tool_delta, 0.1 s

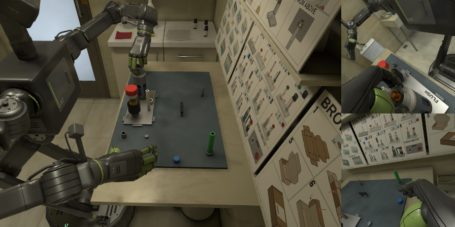R -108 493 399, 1 57 82, 100 1 -2, 96, tips 15 -12 123, 21 106 124, 4 106 125, -13 107 122, -28 104 102. L -142 499 847, 1 100 0, 35 0 94, 35, tips 15 -20 124, 24 -70 125, 6 -71 125, -10 -42 57, -22 -41 52. Base. Camera 674, 0 67 74, 100 0 0

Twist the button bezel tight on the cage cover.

R499500500500500500500t500500500 L499499501500500537484t500492499i499502500m500504499r500500500l500500500 B500500500
